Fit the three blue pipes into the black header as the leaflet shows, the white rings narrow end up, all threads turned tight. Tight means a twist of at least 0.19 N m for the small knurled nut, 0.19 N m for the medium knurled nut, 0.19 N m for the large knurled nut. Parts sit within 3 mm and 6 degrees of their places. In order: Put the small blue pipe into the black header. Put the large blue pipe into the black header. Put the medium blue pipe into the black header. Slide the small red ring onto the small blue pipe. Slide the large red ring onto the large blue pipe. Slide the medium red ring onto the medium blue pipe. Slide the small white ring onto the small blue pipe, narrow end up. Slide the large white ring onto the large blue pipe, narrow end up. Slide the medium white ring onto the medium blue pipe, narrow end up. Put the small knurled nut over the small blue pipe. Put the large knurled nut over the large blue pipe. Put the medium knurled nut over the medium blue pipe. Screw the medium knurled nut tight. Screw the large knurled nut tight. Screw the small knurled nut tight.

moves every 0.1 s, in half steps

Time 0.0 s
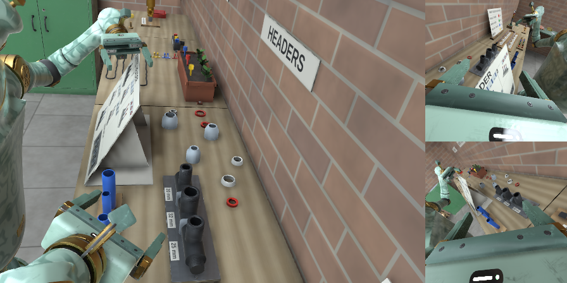C533 R472602350523536590588531465110e425644285 L447598493545530416412502453110e367629533

hold
R498496499e494492495 L498494499
R498486499e484474483 L496484498e496484500
R496472500e476454476 L496472500e493468501
R496460500501500498500e473440475 L496462500501500498500e488454501
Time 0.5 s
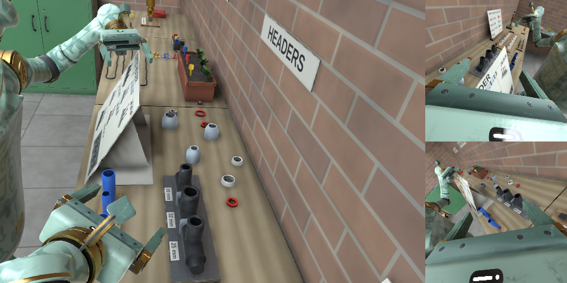C533 R472597350523536591589531465110e423639282 L447594493545530416411502454110e367626533

R496450498e476432476 L497450501e489442503
R499444497e481426476 L498442499e491436504
R499448497e484432483 L498448499e492440503
R498456499e484440487 L498456499e490446502
R498458499e485444490 L500458500e491450500
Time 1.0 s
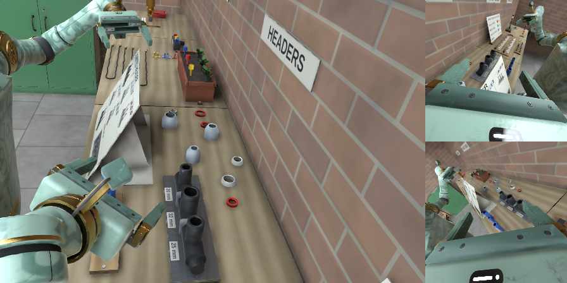C533 R471584349523535591589531466110e418621277 L446581493545530416411503454110e364610534

R500458500e485442490 L500456500e493448501
R500460500e486444493 L500458500e491448500
R500456500e487442491 L500456500e491446500
R500454500e489440492 L500456500e493444501
R500456500e489442492 L500456500e493446501
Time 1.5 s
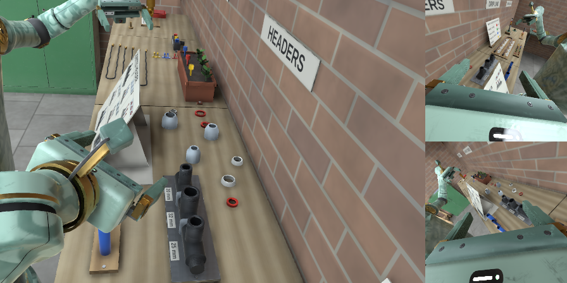C533 R471574350523535591589531466110e414606274 L446571493545530416412503454110e362596534

R500460500e489444492 L500460500e493448501
R500462500e489446492 L500460500e493450501
R500462500e490446493 L500460500e494452499
R500460500e490444493 L500460500e496450500
R501460498e489442492 L502460501e496448500
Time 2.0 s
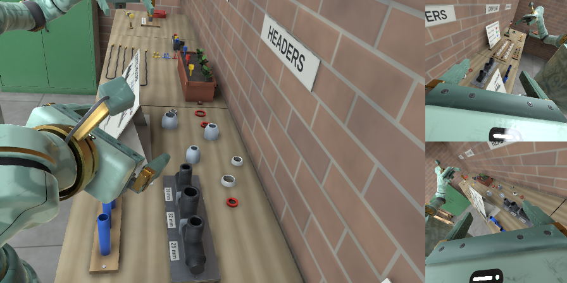C533 R472563350523535591589531466110e411591272 L446559493545530416411503454110e361583534

R501464498e487442491 L502464501e494450499
R500474500e484450492 L502474501e492458498
R500488500497500501500e489464492 L500488500499500502500e494476499
Re494482495 Le497490501
hold
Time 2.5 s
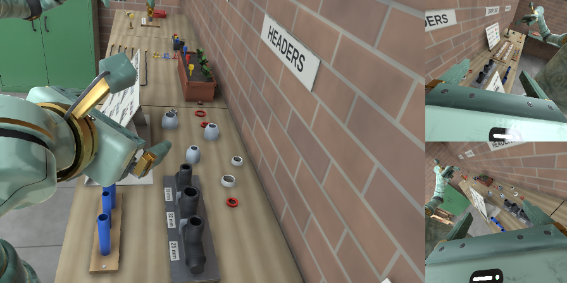C533 R472559350523536590589531465110e408581270 L447555493545530416411502453110e359574534

hold
hold
hold
L500498500
R501500503
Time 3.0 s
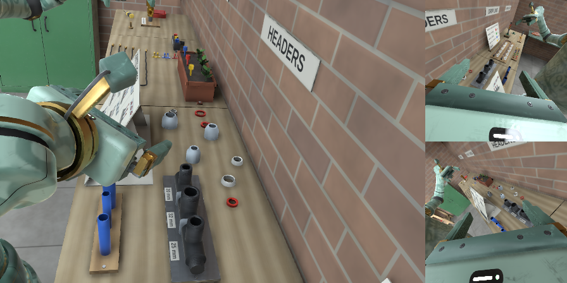C533 R472558350523536590589531465110e408580270 L447555493545530416412502453110e359574534

R503504506500502504500
R505508512498502508500
R507514517495500509500
R509518522494500511500
R511522526494502512500
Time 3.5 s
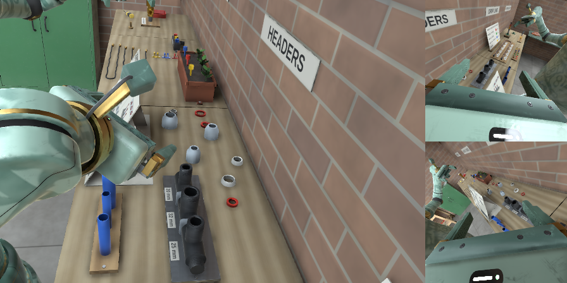C533 R474562354520541589586537464110e412579271 L447555493545530416412502453110e359574534

R512524529491504513500
R513528532488504514500e528486510
R512532533486504518500e529478509
R513536532485506517500e532476512
R516538531482508518500e532474512
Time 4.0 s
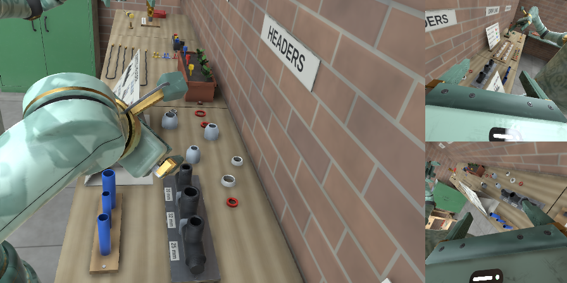C533 R478571362517554583578544455110e420576274 L447555493545530416412502453110e359574534

R516540526478512516500e535470516
R516540522477514515500e531466514
R517542515475514514500e529460513
R520542508474516511500e526456511
R522542498473520509500e525454513
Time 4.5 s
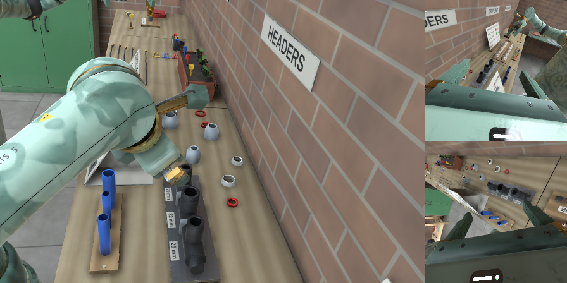C533 R483582367519572566565541436110e428566278 L447555493545530416412502453110e359574534

R524540488471522508500e520452510
R525538477470524505500e517450511
R527534469471526503500e511452508
R527530460472528501500e506450505
R528522454474528498500e501448503
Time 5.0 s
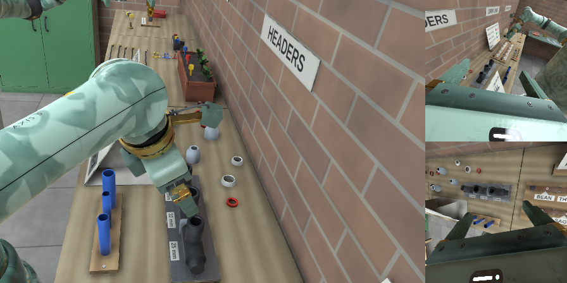C533 R490591360528587541546525415110e431554280 L447555493545530416412502453110e359574534

R527516449477526497500e499454502
R524514445477526497500e496460503 Le500502500
R522510444479524496500e495464502
R521504446482522495500e493466501
R518500448485520494500e493470501
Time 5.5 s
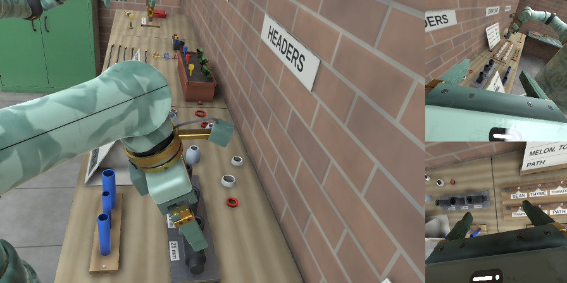C533 R497594346538591517527507404110e430543280 L447555493545530416412502453110e359574534

R514500455487518495500e493472501
R512498464491516495500e495478502
R508498472493512496500e494484499
R505498482
R502498492498502499500
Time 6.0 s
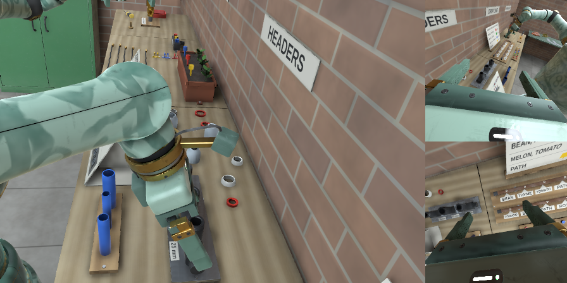C533 R499594339542591508517501401110e429539280 L447555493545530416412502453110e359574534

hold
hold
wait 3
L499502497499500502500
L502506492500500504500
L506514488499498511500e510504498
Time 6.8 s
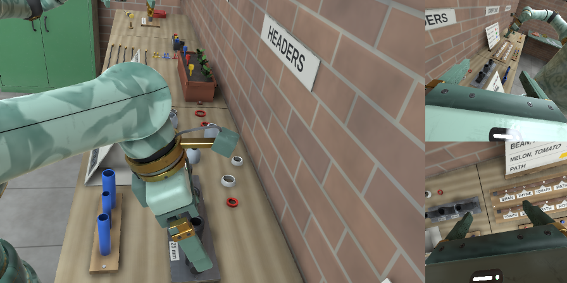C533 R499594338542591507517500401110e429539280 L447556493544531416411500453110e359574534

L510520480501498516500e514506498
L513526475500498522500e522506498
L517532468500496527500e526504498
L518536462502494530500e529504497
L520540454505494534500e538500497
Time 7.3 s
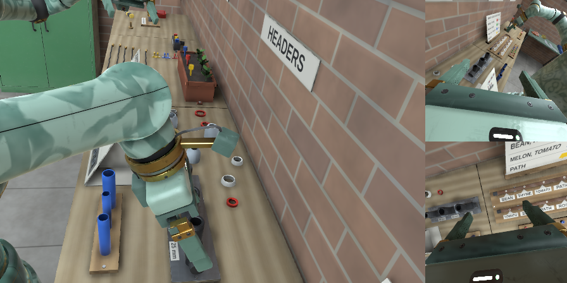C533 R499594338542591507517500401110e429539280 L451563485540540417415482451110e365575533

L520542449506492537500e540500496
L521546443508490540500e543496495
L518546439511488540500e546488494
L517546441515486540500e551482493
L514546442519482537500e552480491
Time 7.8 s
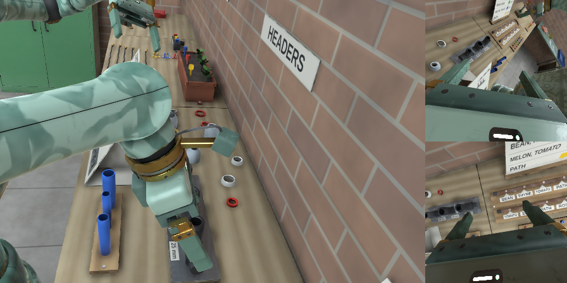C533 R499594338542591507517500401110e429539280 L456576471529559425431459441110e377573532

L515544445523478534500e552474491
L511544452526476532500e550464490
L510542460528472528500e548456489
L509538471529470522500e545452487
L508536480532468517500e540448487
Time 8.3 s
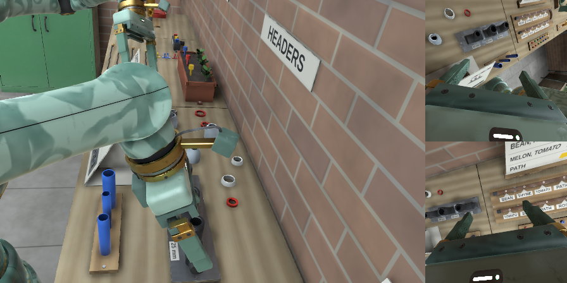C533 R499594338542591507517500401110e429539280 L460587459525581448459460418110e390564529

L509530491532466512500e537444485
L508526502530464507500e526444489
L509522514528464503500e519444490
L510516521525464500500e515442488
L507510526524466497500e514446487
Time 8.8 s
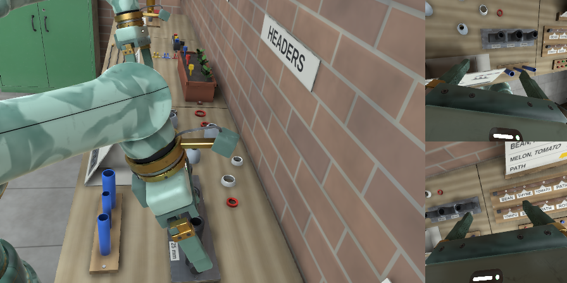C533 R499594338542591507517500401110e429539280 L462594460532593480490482402110e397549526

L506506528522470493500e506450488
L506502528520474492500e503452490
L506500528515476492500e500458491
L505498525513480493500e499468493
L503498520510486494500e497476496
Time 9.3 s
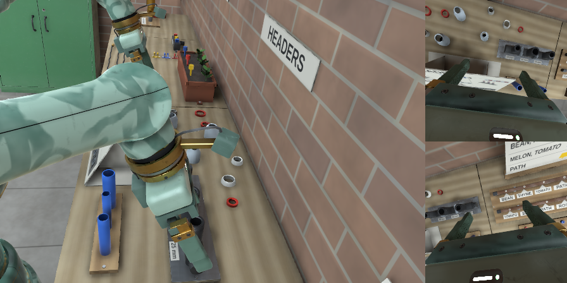C533 R499594338542591507517500401110e429539280 L464594468540592503512498401110e398538523

L502496513506492497500
L499498506503496499500
hold
hold
L500498500
hold
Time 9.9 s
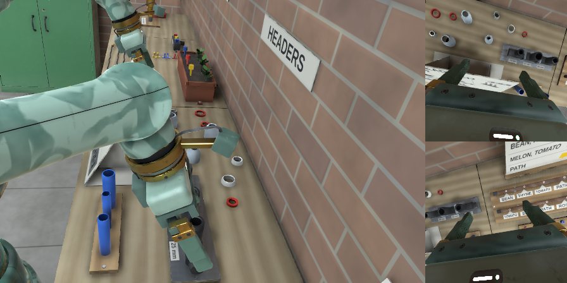C533 R499594338542591507517500401110e429539280 L464594470541591507516500401110e398536523

B501503497
B503511489
B507524476
B511537463
L501502507498500499500 B515548452
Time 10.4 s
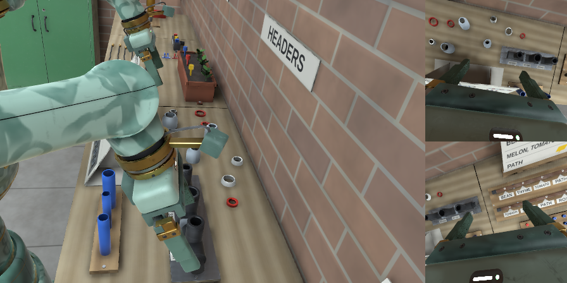C533 R496594339542590504509501400110e422539285 L471594472542591504508500400110e407536529

B517555445
B519560441
B519560440
B518557443
B516551449
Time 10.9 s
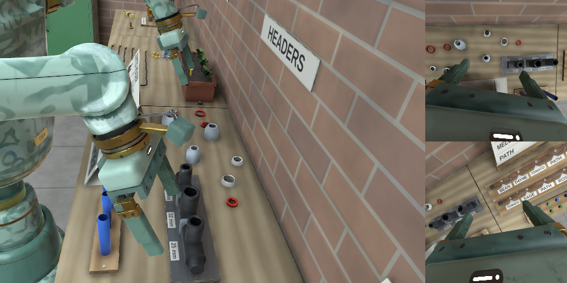C533 R487594343542591495488500401110e404539305 L491594478542591494487500401110e439537547

B513542458
B509530469
B505517483
hold
hold
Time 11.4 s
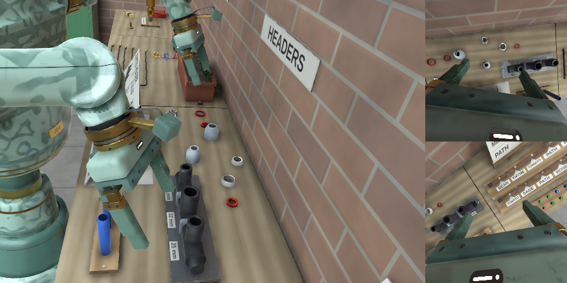C533 R484594344542591492480500402110e397539315 L499594479541591491480500402110e456537553

hold
hold
hold
hold
hold
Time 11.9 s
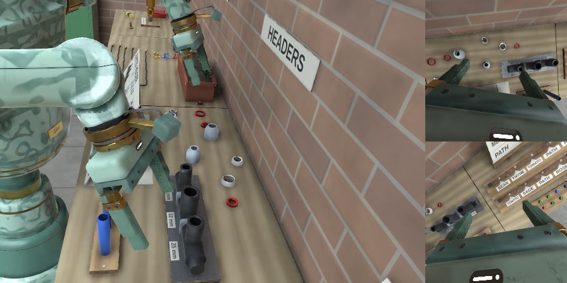C533 R484594344542591492480500402110e397539315 L498594479541591491480500402110e455537553

L481512470500510500460
L465528440500522500460
L453536418500530500460
L448536410500532500467
L444532405500532500500
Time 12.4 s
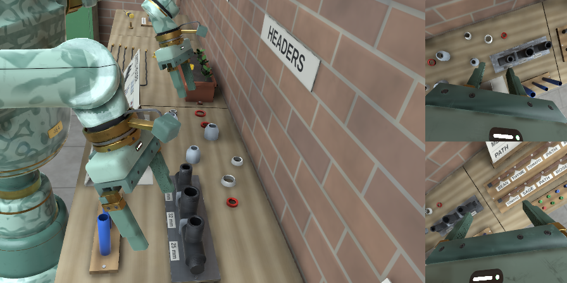C533 R484594344542591492480500402110e397539315 L488602461538591483459500409047e462538543

L442530405500534502500
L440528407500534502500e533506423
Re500500500 L440530407500534500500e529508419
L440534409500534500500e526516414
L442538411498534500500e521522418
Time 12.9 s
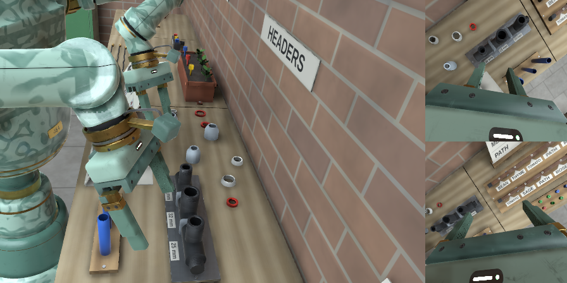C533 R484594344542591492480500402110e397539315 L475609439532591474436501423047e471541522

L441546415498534502500
L445552417500534502500
L447558419500534500500
L451562422500534500500
L450566424500534500500
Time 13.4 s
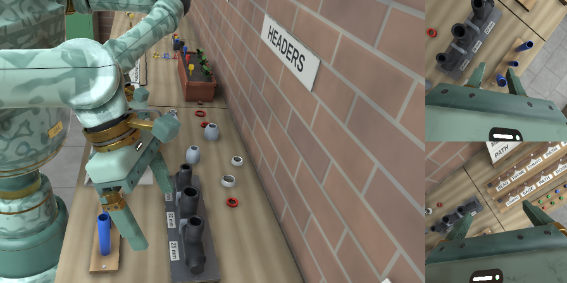C533 R484594344542591492480500402110e397538315 L459625415521592466414501449047e474551500

L450566426498532500500
L454562430498530500500
L461552439498526502500
L478532463500516500500
L493512487500506500500
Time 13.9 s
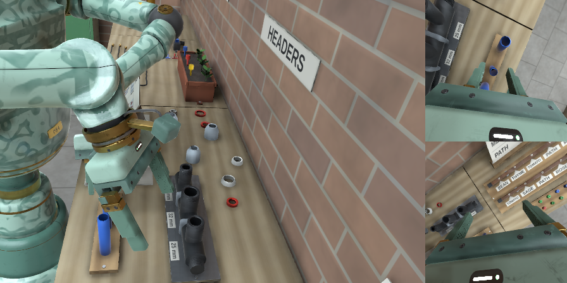C533 R484594344542591492480500402110e397538315 L450638401513592462405500468047e471562484

hold
hold
hold
hold
L500518502
L502536502
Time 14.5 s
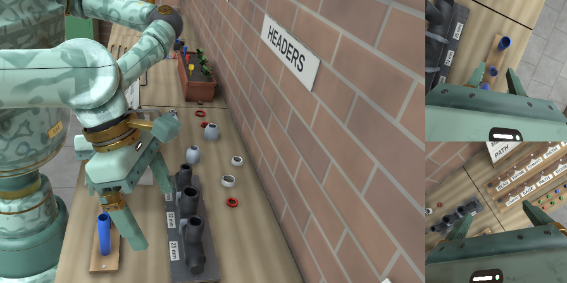C533 R484594344542591492480500402110e397538315 L450639401513592462405500468047e470563484

L502544500
L502542500
L500540500
L500536500e494520495
L500524502
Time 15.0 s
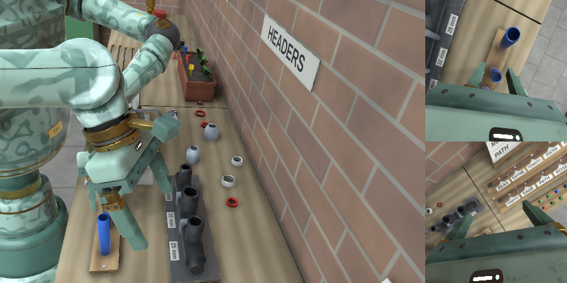C533 R484594344542591492480500402110e397538315 L451650401513592462405500468047e469571483

hold
hold
hold
hold
L498498500500500500463
hold
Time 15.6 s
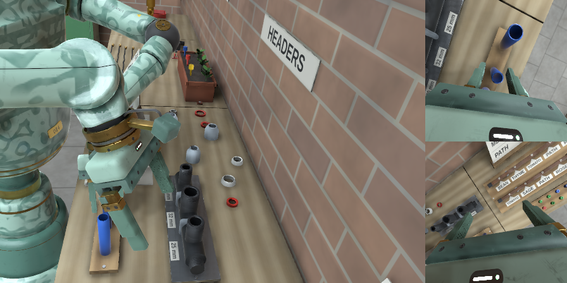C533 R484594344542591492480500402110e397538315 L451651401513592462405500468032e469571483

hold
hold
L500494502498500500490
L502466502498500500490
L509436507500498500500
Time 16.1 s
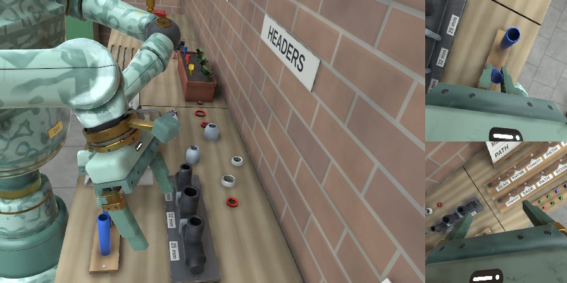C533 R484594344542591492480500402110e397538315 L451647401513591461405500468019e469570484

L534428524502490500500
L559436545502482498500
L576444555500478500500
L578446557500476500500
L576448561500476500500
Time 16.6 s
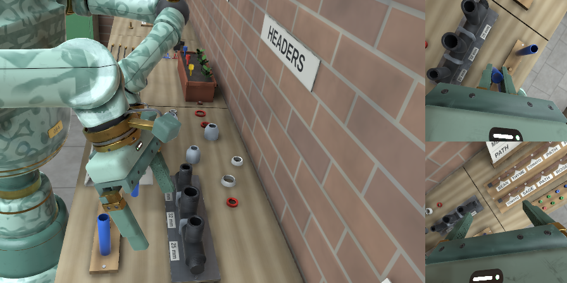C533 R484594344542591492480500402110e397538315 L467631413519591464412500452019e473558497

L571452566500476500500e502458567
L566456574500476500500
L561460581502476500500
L554464589502476500500
L548474590500476500500
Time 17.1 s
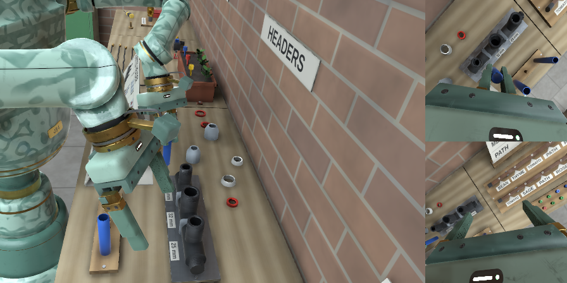C533 R484594344542591492480501402110e397538315 L484620434526591469425500434019e473549518

L541502581500476500500
L531528566502478498500
L516526538502486498500
L505510513
hold
